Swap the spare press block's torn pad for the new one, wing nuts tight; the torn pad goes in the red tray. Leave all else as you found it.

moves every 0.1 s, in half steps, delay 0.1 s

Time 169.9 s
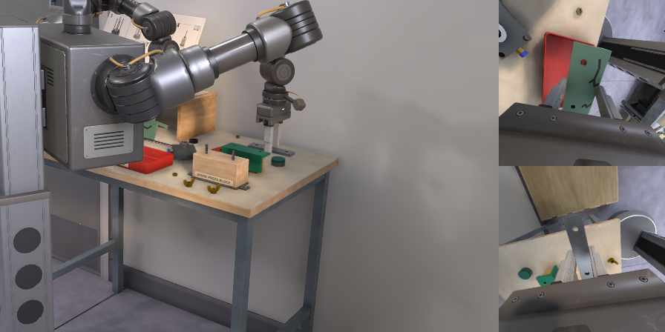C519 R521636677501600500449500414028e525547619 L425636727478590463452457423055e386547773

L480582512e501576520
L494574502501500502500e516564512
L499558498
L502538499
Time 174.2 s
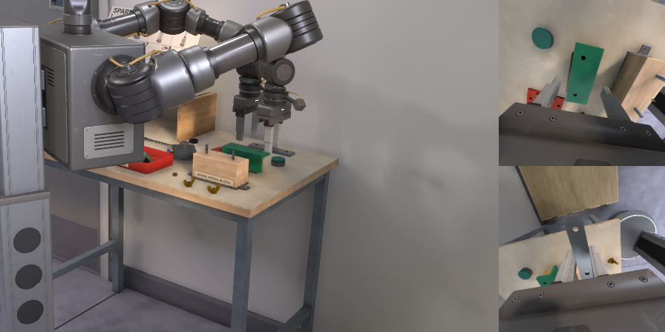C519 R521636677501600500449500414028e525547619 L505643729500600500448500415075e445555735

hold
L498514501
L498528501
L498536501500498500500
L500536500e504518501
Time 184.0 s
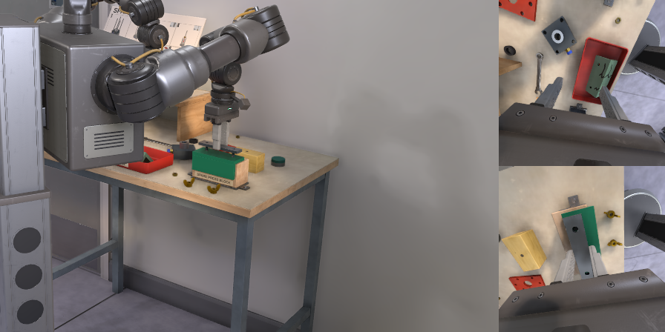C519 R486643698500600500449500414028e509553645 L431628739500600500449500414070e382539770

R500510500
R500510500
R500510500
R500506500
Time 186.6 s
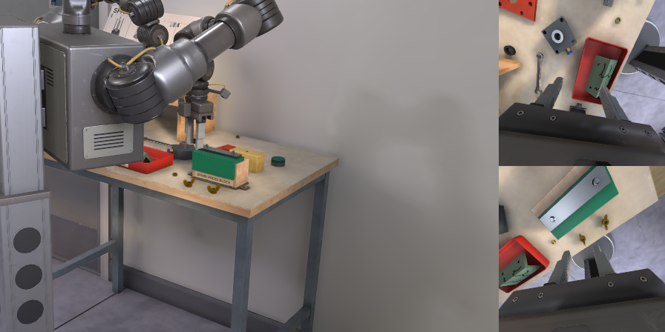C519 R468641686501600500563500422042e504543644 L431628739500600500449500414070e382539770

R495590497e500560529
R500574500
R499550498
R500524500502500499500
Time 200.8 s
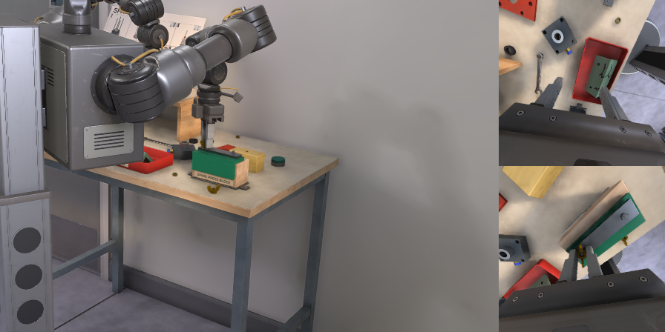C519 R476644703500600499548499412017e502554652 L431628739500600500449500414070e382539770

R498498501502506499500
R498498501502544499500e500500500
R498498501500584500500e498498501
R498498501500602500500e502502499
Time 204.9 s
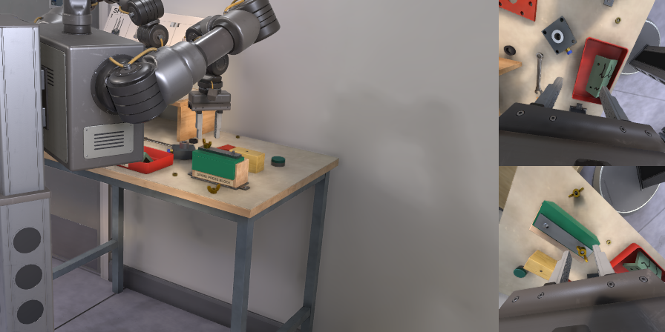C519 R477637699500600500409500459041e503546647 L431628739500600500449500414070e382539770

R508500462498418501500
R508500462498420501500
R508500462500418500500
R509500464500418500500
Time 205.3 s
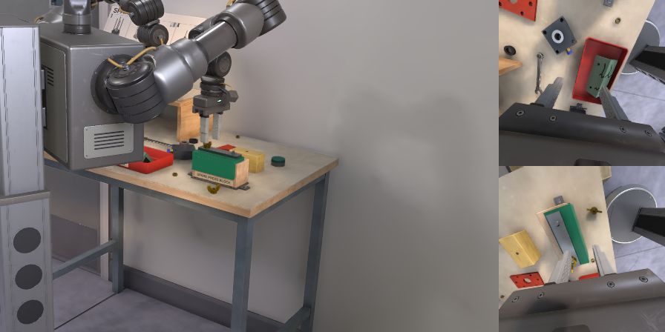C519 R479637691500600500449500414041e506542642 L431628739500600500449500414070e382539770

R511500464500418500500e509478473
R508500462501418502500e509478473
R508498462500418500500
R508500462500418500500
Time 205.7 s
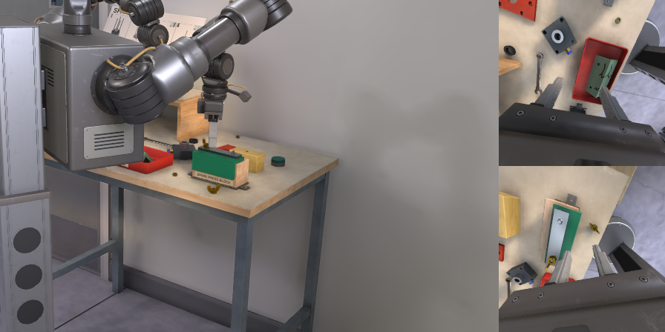C519 R481637684500600500508500400041e509537636 L431628739500600500449500414070e382539770

R509506464498422501500
R509532471498434501500
R506564478500450500500
R503582489500472500500e513552524
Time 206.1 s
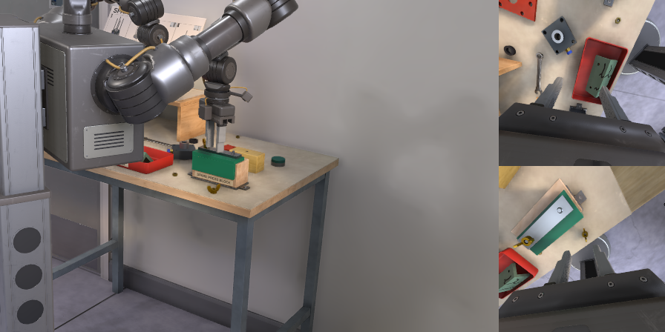C519 R483640676500600500560500420041e512537632 L431628739500600500449500414070e382539770

R501586496e508558531
R500568500
R500544500
R500522500
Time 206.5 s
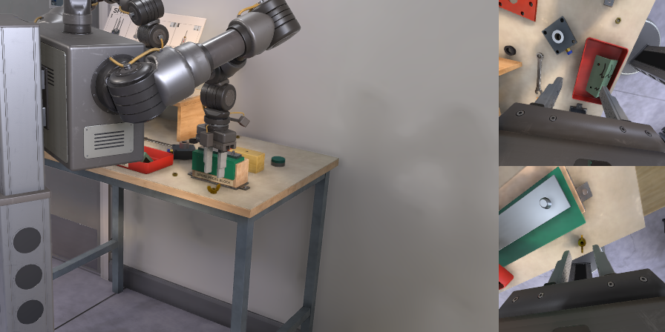C519 R483657675500600499570500428041e514548638 L431628739500600500449500414070e382539770

hold
hold
hold
hold
R499516498
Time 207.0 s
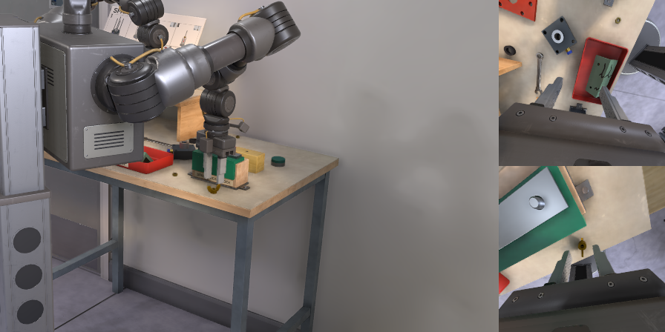C519 R483659675500600500570500428041e514551638 L431628739500600500449500414070e382539770

R499532498
R500538500
R500534500
R500522500
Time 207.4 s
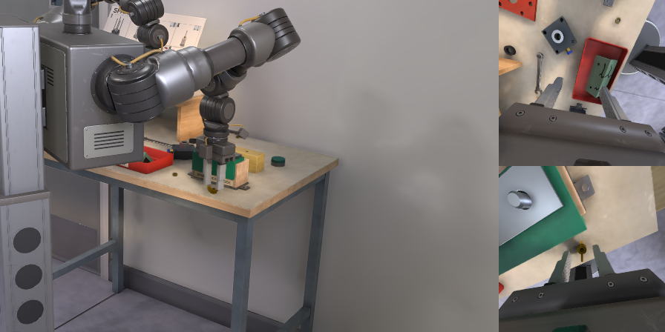C519 R483665674500600500570500428041e515555640 L431628739500600500449500414070e382539770

hold
hold
R500498500500500500460
hold
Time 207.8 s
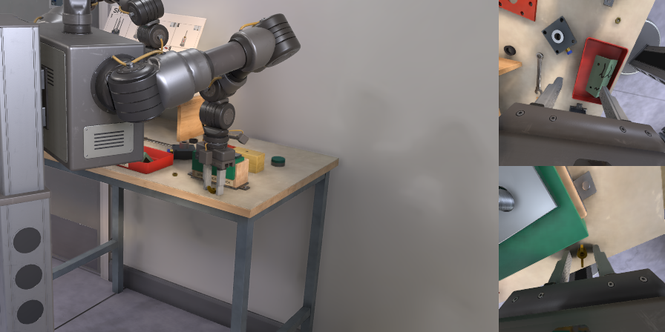C519 R483668674500600500570500428041e515558641 L431628739500600500449500414070e382539770

R500500500
hold
hold
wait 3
R499480498
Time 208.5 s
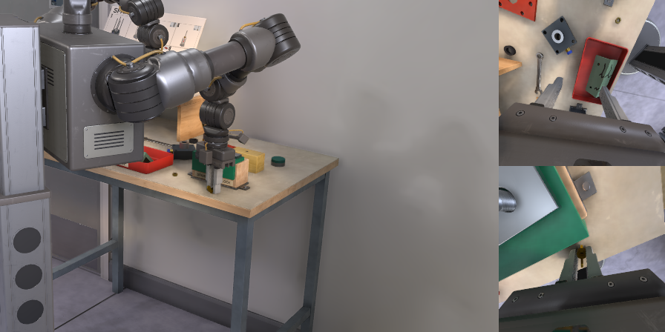C519 R483668675500600500570500428017e515558641 L431628739500600500449500414070e382539770

R499458498
R500428500e492436479
R500406500e488420470
R502392501500494500500e485412461
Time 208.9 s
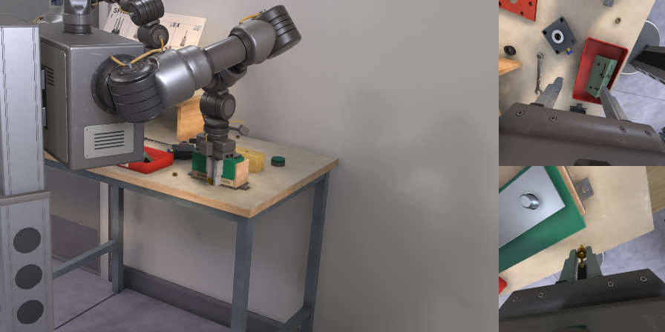C519 R483659674500600500570500428017e515550638 L431628739500600500449500414070e382539770

R504396507500482500500
R511428518500456500500
R519464526498430501500
R523490531498418501500
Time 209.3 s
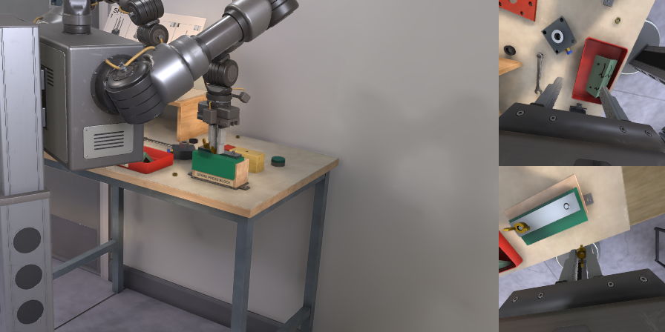C519 R484638676500600500581500441017e511534631 L431627739500600500449500414070e382539770

R524498533500414500500e483490513
R521500532502412499500e481490514
R519498532502412501500e481492515
R521500532500412500500
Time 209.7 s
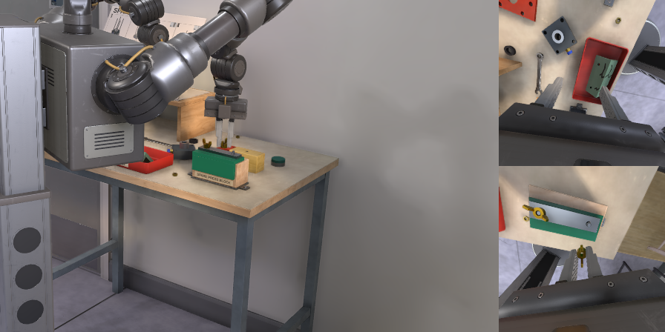C519 R489637683500600500600500500017e507532634 L431628739500600500449500414070e382539770

R523500531500414500500
R521502530500420500500
R517504524502434499500
R510514514502456499500e506520509
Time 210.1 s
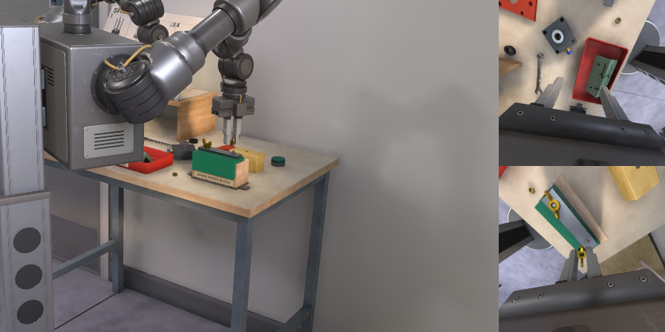C519 R494637690500600499580501559017e503532638 L431628739500600500449500414070e382539770

R504524505500478500500e515528508
R502518501
hold
hold
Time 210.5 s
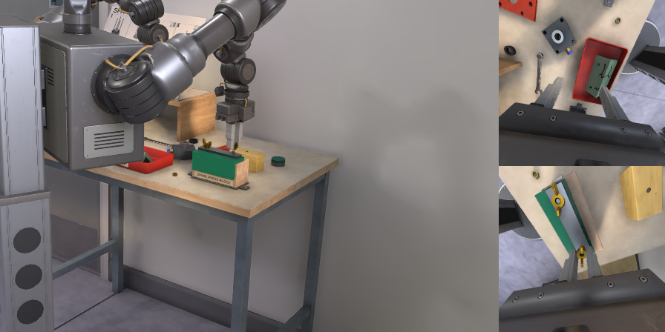C519 R495641692500600500566500575017e505536640 L432628739500600500449500414070e382539770

hold
hold
hold
R500506500
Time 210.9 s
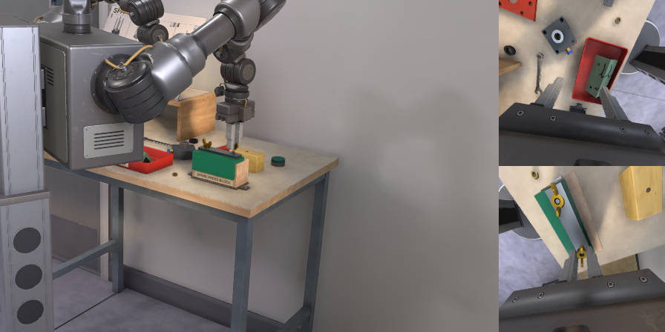C519 R495641692500600500566500575017e505536640 L431628739500600500449500414070e382539770

R500512500
R500514500
R500512500500506500500
R500512500500542500500
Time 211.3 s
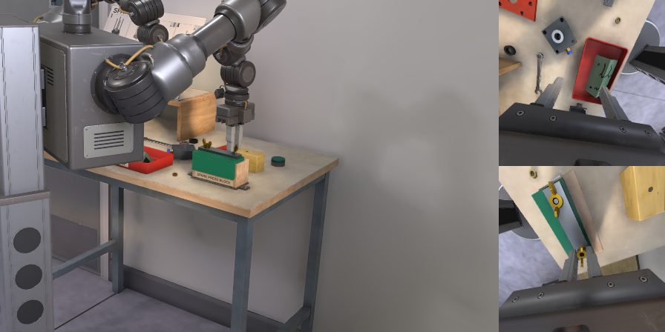C519 R495642692500600500567500575017e505537640 L431627739500600500449500414070e382539770

R500508500500580500500
R500504500500600500500
R500504500500604500500
R498504501500604500500e515522496
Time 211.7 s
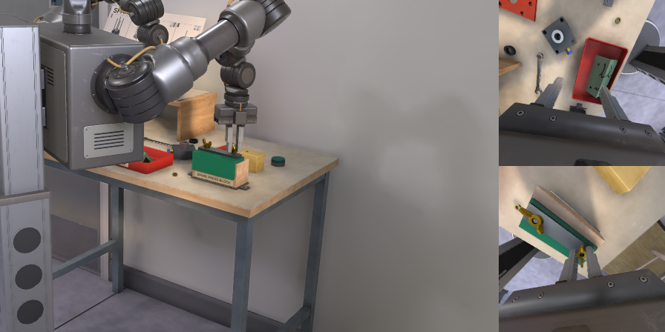C519 R495643692500600500597500526017e508540640 L431628739500600500449500414070e382539770

R498504501500604500500
R498504501500604500500
R498504501500604500500
R498502501500604500500e512520499
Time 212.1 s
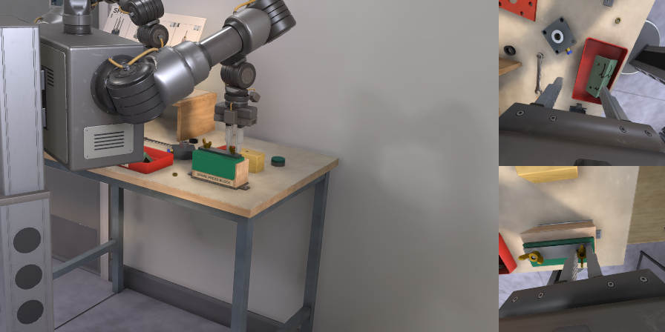C519 R495643692500600500587500451017e511545639 L431628739500600500449500414070e382539770

R498502501500596500500
R498502501500560500500
R498502501500524500500
hold
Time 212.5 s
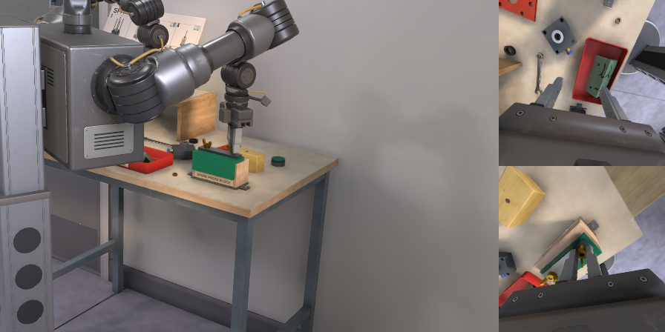C519 R496643692500600500549500413017e514549638 L431628739500600500449500414070e382539770

hold
R500500500
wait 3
R500500500500500500530
hold
hold
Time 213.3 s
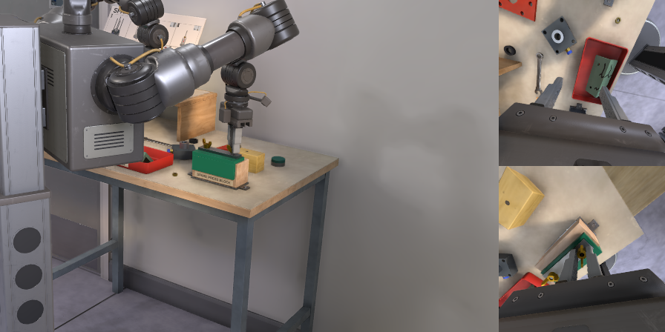C519 R496643692500600500548500412019e514549638 L431628739500600500449500414070e382539770

hold
hold
hold
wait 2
R514490496
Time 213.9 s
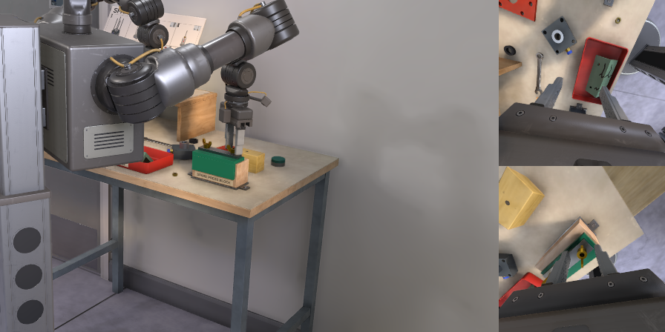C519 R496643692500600500548500412047e514549638 L431628739500600500449500414070e382539770

R529482492
R538486486
R537496477
R522500465
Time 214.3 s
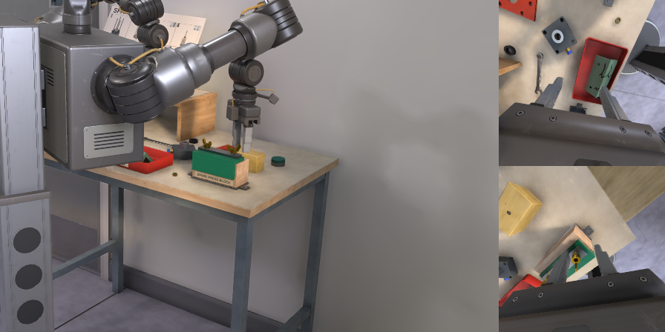C519 R502641690500600500548500412047e515547635 L431628739500600500449500414070e382539770

R501500456
R476500459
R457500470
R448500493
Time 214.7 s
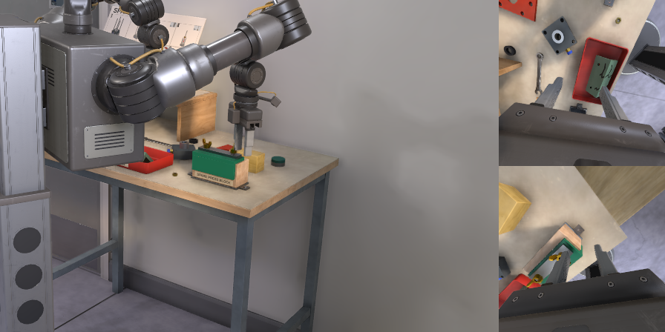C519 R501641682500600500547500412047e520547629 L432628739500600500449500414070e382539770

R455500518
R479500537
R502500545
R528500540
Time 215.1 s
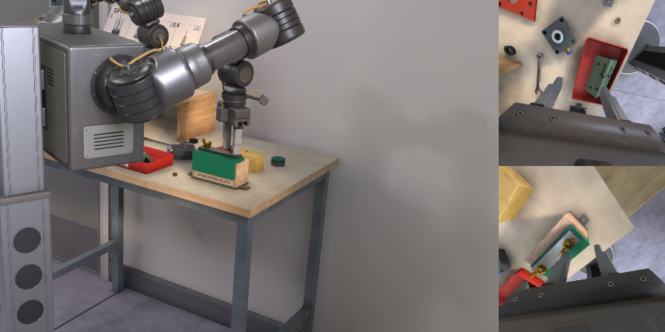C519 R494641686500600500548500412046e517547633 L431628739500600500449500414070e382539770

R544500525
R550500501e509498487
R541502476e517492472
R518502460
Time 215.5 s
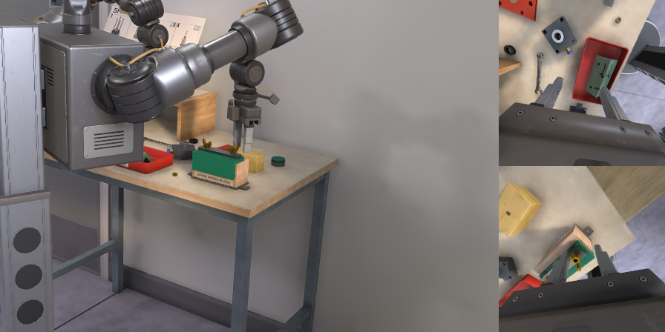C519 R502641689499600500548500412047e516548635 L431628739500600500449500414070e382539770

R493500452
R469500461
R452498478
R449500502
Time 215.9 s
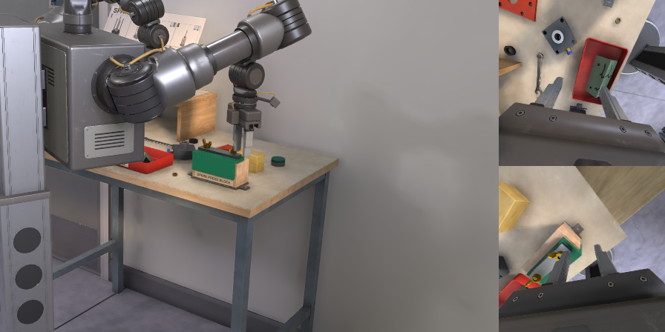C519 R500641682500600500547500412047e520546629 L432628739500600500449500414070e382539770

R460500528
R487500543
R511500547
R534500534
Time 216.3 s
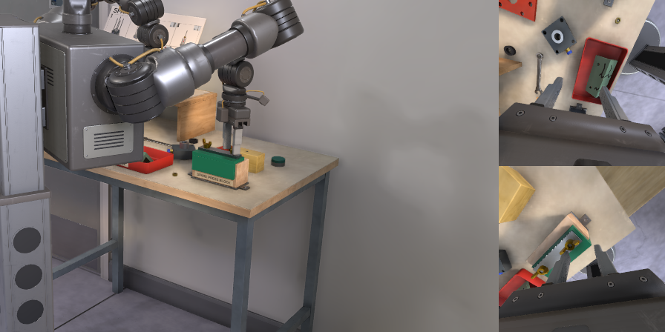C519 R494641687500600499548500412046e516547634 L431628739500600500449500414070e382539770

R550500515
R547502491
R533502468
R507500457
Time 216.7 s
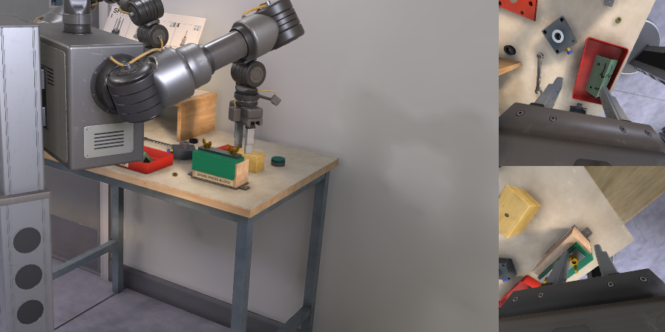C519 R503641689499600500548500412047e517548634 L431628739500600500449500414070e382539770

R483500453e513488472
R460500467
R448498485
R452498513
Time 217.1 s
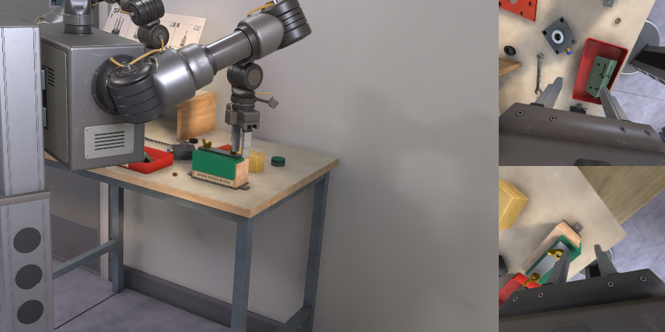C519 R499642681500600500547500412047e519546629 L432628739500600500449500414070e382539770

R470500535
R496502545
R520500544
R539500529
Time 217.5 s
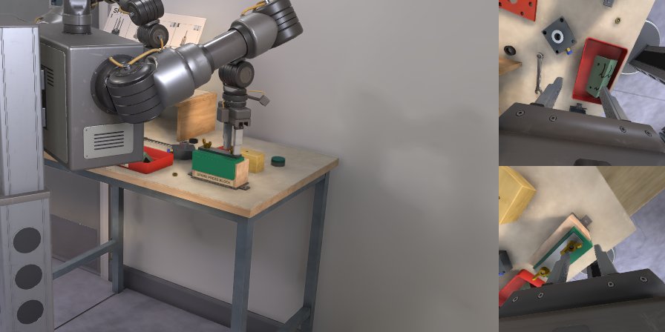C519 R495642688500600499548500412046e516547635 L431628739500600500449500414070e382539770

R550500507
R545500482
R525500462
R498500455
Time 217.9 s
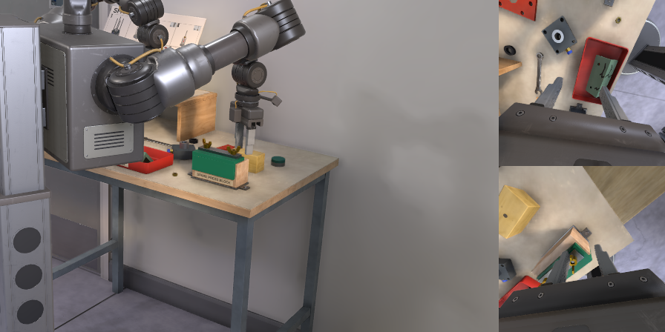C519 R503642688499600500548500412047e517548634 L431628739500600500449500414070e382539770

R474500457
R456500475e498492499
R448500491e487490514
R463498502
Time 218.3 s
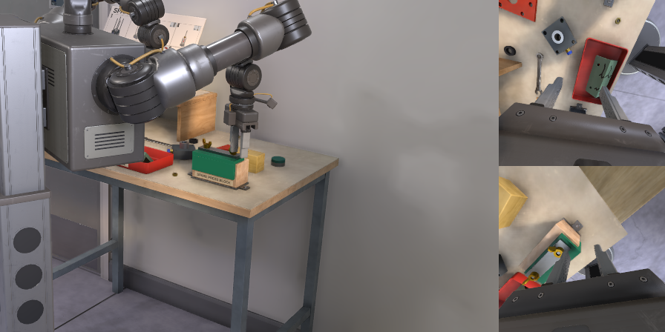C519 R498642681500600500548500412047e520547629 L432628739500600500449500414070e382539770

hold
R498500501
hold
R498498501
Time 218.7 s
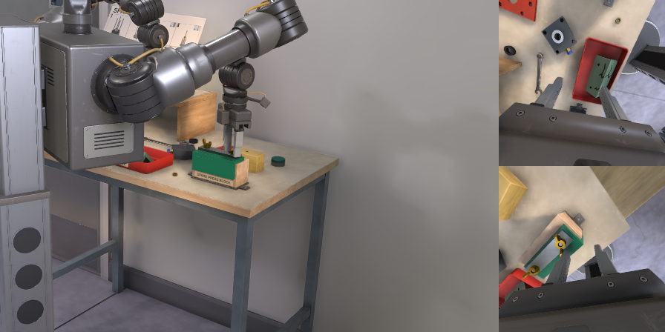C519 R495642682500600500548500412047e518546631 L432628739500600500449500414070e382539770

R499486502
R500476508
R503480526
R504492545
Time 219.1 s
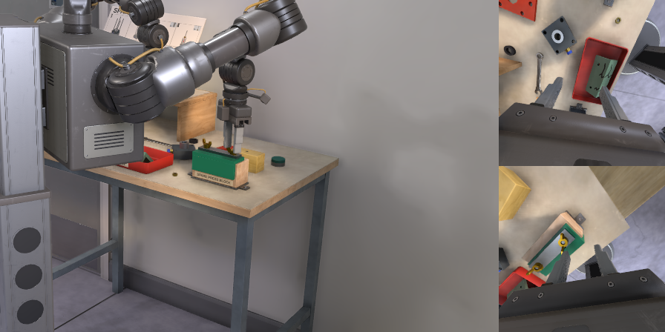C519 R494639683500600500548500412047e517545631 L431628739500600500449500414070e382539770

R504510546
R502522539
R501528520
R502526506
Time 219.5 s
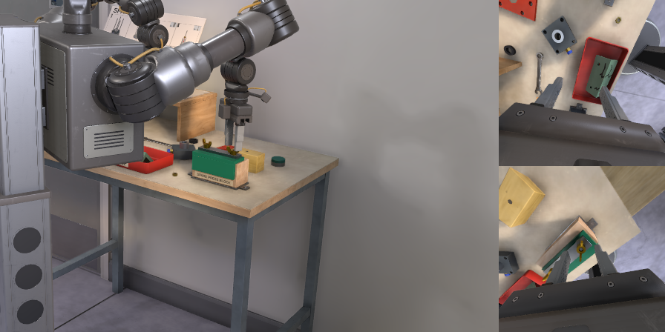C519 R495641692499600499548500412047e513547637 L431628739500600500449500414070e382539770

R501516498
R499506498
hold
R500500500500500500460
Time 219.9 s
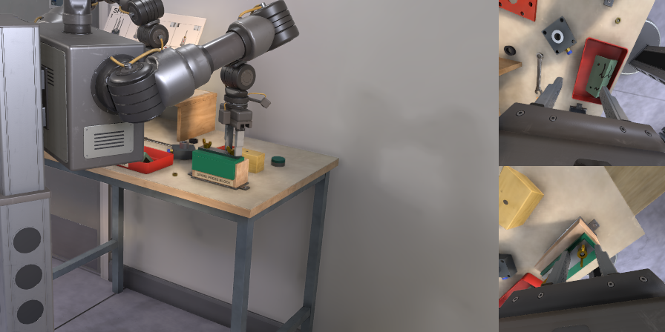C519 R495644692499600500548500412047e514550639 L431628739500600500449500414070e382539770

R500500500500500500460
R499500498500500500460
R499500498500500500469
hold
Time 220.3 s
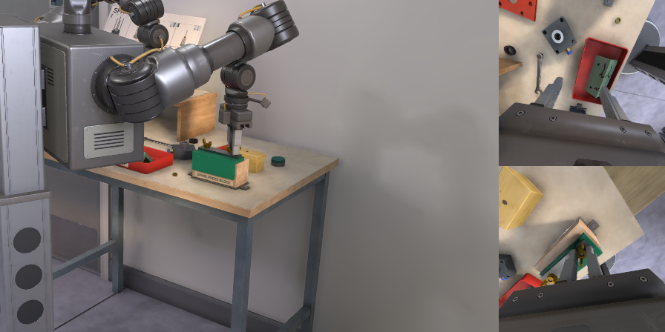C519 R495644692500600500548500412017e514550639 L431628739500600500449500414070e382539770

hold
R499498502500508500500
R499498502500544500500
R499498502502582499500
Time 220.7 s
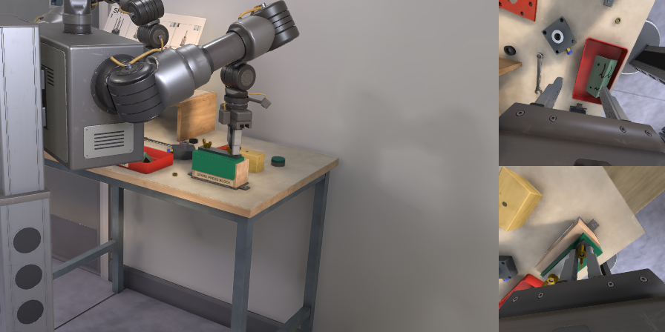C519 R495644692500600499542500409017e514550639 L431628739500600500449500414070e382539770

R499498502502602499500e508516498
R498498501500606500500
R498498501500606500500e502504499
R498498501500604500500e500500500
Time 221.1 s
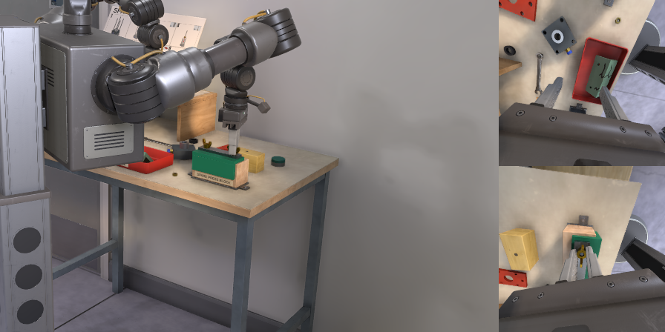C519 R495644692500600500470500405017e516553638 L431628739500600500449500414070e382539770

R498498501500604500500e501504502
R500498500500602500500e498496501
R500498500500580500500
R499498498500554500500
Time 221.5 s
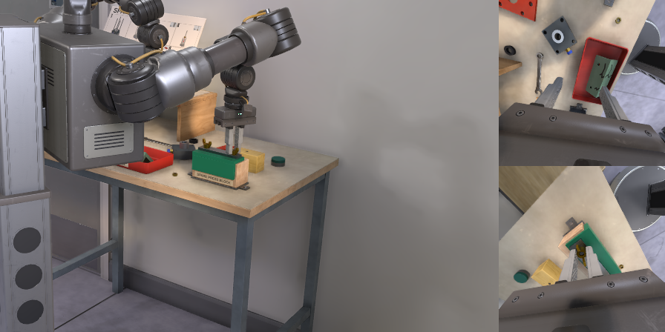C519 R495644692500600500414500450017e516553638 L431628739500600500449500414070e382539770

R499498498500542500500
R499500498500540500500e500500500
R498500499500540500500e494488502
R498500499500540500500
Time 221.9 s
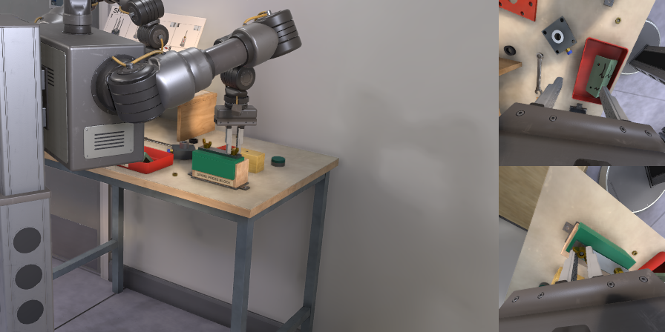C519 R495644692500600500402500479017e516554638 L431628739500600500449500414070e382539770

R498500501500540500500e498498501
R498500501499540502500
R498500501501542502500
R498500501500540500500
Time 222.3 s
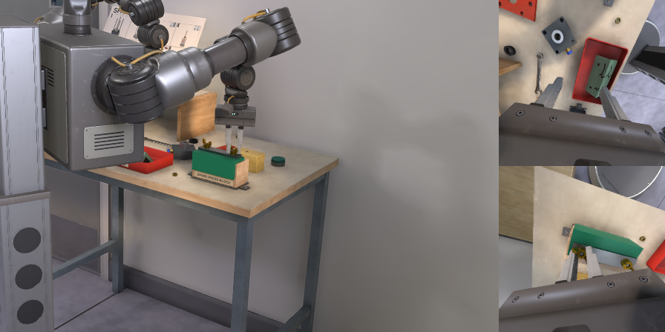C519 R495644692500600500400500507017e515553638 L431628739500600500449500414070e382540770

R498500501500532500500
R498500501501522502500
R498500501501518502500
R498500501501518502500
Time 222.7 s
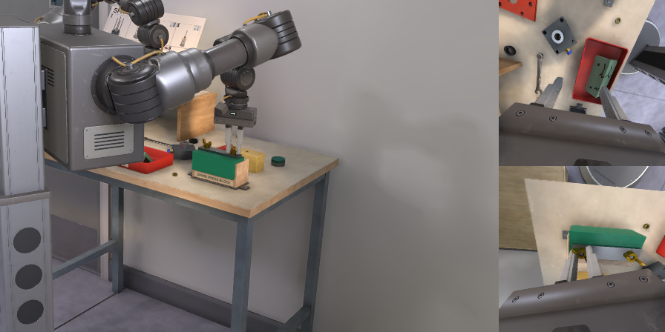C519 R495644692500600500403500525017e516554638 L431628739500600500449500414070e382539770

R498500501500518500500
R500500500500498500500
R500500500500492500500
hold
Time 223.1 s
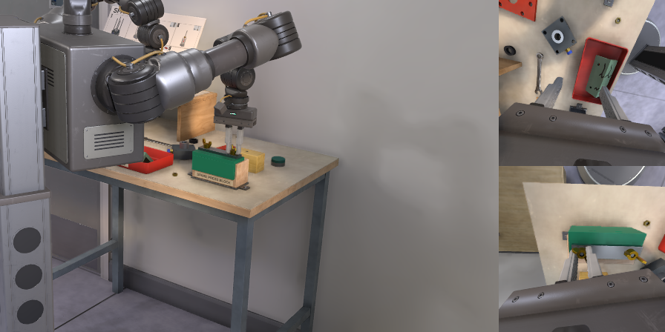C519 R495644692500600500404500527017e516555638 L431628739500600500449500414070e382539770

hold
hold
R500500500500500500524
hold
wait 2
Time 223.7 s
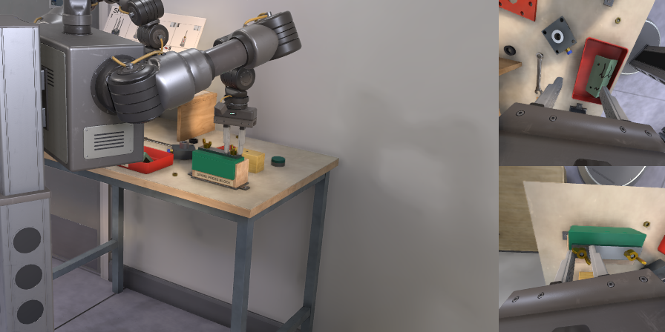C519 R495644692500600500404500527035e516555638 L431628739500600500449500414070e382540770

hold
hold
R500482500
R500462500e490460492
R504438499e482436486
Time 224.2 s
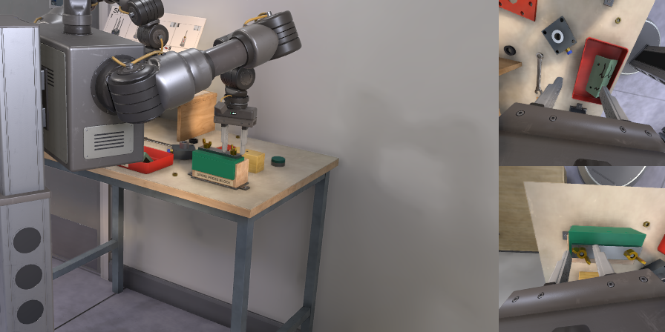C519 R496643692500600500404500527041e516554638 L431628739500600500449500414070e382540770

R510418497e482432480
R520412497e486436473
R528420495e481434474
R528438495e482446478
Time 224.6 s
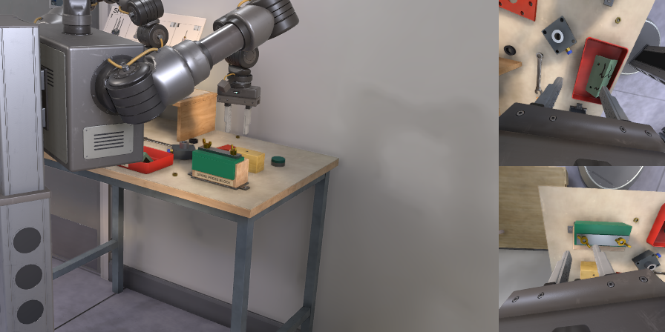C519 R498627692500600500404500527041e513540634 L431628739500600500449500414070e382539770

R518460497e488470487
R508482500e494488493
hold
hold
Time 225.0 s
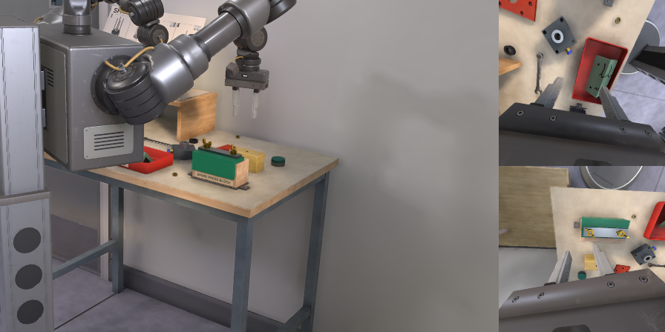C519 R502617691500600500404500527041e510532631 L431628739500600500449500414070e382540770

hold
hold
hold
hold
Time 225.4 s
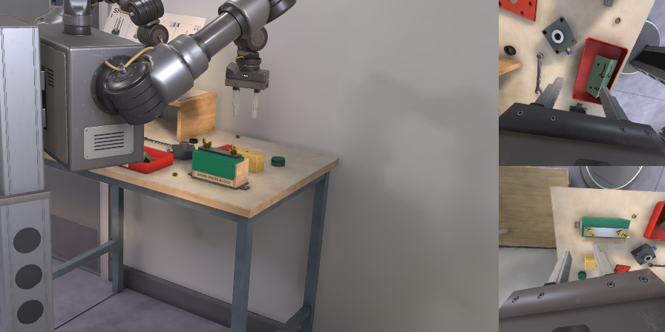C519 R502618691500600500404500527041e510532631 L431628739500600500449500414070e382540770

hold
hold
hold
hold
